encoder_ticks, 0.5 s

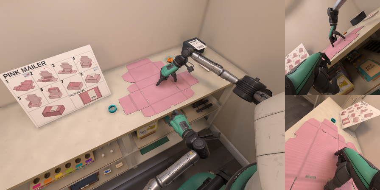R joints 78 30 -45 55 82 -76 -55, 680 -198 11, 1 -2 -100, 41 91 -1, 73, tips 8 -12 122, 13 108 122, 6 44 75, -10 40 66, -21 39 60. L joints 56 25 -83 125 -19 -85 74, 450 -64 -9, 47 -10 -88, -85 21 -48, 29, tips 16 -16 107, 16 -77 107, 6 -44 74, -10 -40 66, -21 -39 60. Torso joints 150. Base. Camera 225 261 678, 54 -33 -77, -57 -82 -5
2930,2385,1531,2672,2982,1182,1427,73,8,-12,122,13,108,122,6,44,75,-10,40,66,-21,39,60,2681,2332,1101,3467,1830,1082,2895,29,16,-16,107,16,-77,107,6,-44,74,-10,-40,66,-21,-39,60,150,0,0,2048

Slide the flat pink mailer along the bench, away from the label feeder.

2837,2480,1533,2873,2996,1200,1519,58,23,-8,124,18,103,125,6,44,75,-10,40,66,-21,39,60,2683,2330,1103,3465,1833,1081,2893,29,16,-17,107,16,-77,107,6,-44,74,-10,-40,65,-21,-39,60,149,0,0,2048
